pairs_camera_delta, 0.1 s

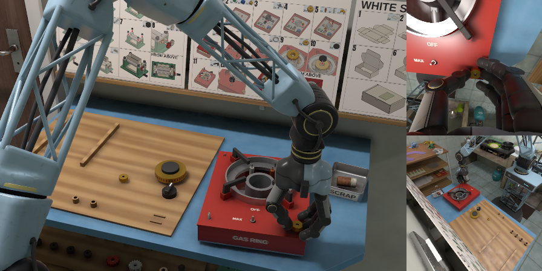R 203 188 1122, 0 84 54, 99 7 -10, 18, tips 0 -19 175, 30 14 176, 0 23 178, -30 16 176. Camera 857, 0 -84 -55

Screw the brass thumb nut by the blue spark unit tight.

position x=+1 y=+0 z=+1 rotation rx=+0.0 ry=+21.5 rz=+14.0 grip=-15 thumb thumb_x=+0 thumb_y=+7 thumb_z=-3 index index_x=+0 index_y=-1 index_z=+0 middle middle_x=+0 middle_y=-8 middle_z=-2 ring ring_x=+0 ring_y=+0 ring_z=+0
